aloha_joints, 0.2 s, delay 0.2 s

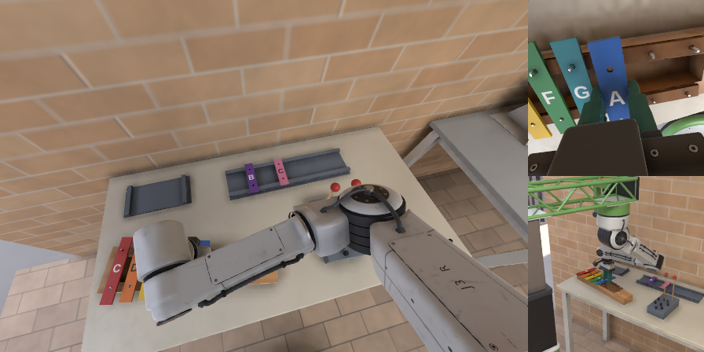R joints 2 55 -105 114 52 -92 114, 563 364 863, 0 0 -100, 6 -100 0, 29. Torso joints 518. Base. Camera 509 198 1423, 51 3 -86, 5 -100 0
[0.030, 0.957, -1.840, 1.998, 0.910, -1.610, 1.984, 0.31, 0.518, 0.000, 0.000, 0.000]

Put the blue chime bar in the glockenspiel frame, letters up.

[0.034, 0.946, -1.857, 1.982, 0.893, -1.593, 1.969, 0.00, 0.518, 0.000, 0.000, 0.000]
